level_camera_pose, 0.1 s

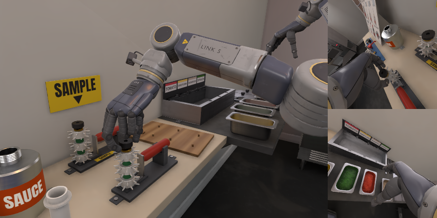R 505 35 921, 0 100 0, -61 0 79, 96, tips 15 -12 123, 21 106 124, 4 106 125, -13 107 122, -28 104 102. L -80 206 415, 0 100 1, 70 0 72, 37, tips 15 -21 124, 24 -73 126, 6 -73 126, -10 -40 66, -21 -39 60. Base. Camera 1133, 1 30 95, 100 -2 0
R626509480500600500439500579096t500500500i500500500m500500500r500500500l500500500 L480552354500600501570500572037t500500500i500500500m500500500r500500500l500500500 B500500500

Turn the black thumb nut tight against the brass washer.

L480551354501600500540500592021t500489500i500511500m500511500l501500499
